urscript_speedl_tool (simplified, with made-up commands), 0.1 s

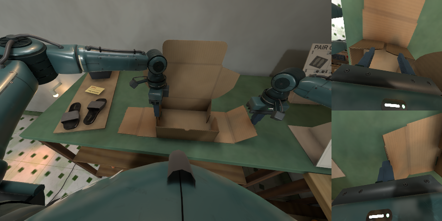R 376 419 313, 3 100 -1, -99 3 12, 0. L -33 391 369, 0 100 -2, 11 2 99, 65. Base. Head 5 48. Camera 487, 0 74 67, 100 0 0

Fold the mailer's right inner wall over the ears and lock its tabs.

right: speedl(in_tool([-0.001, 0.057, -0.045, 0.00, 0.00, 0.00]), a=5)
right: rq_move(230)
left: speedl(in_tool([0.000, 0.000, 0.000, 0.00, 0.00, 0.00]), a=5)
left: rq_move(104)
set_base([0.000, 0.000, 0.00])
set_head([0.00, 0.00])
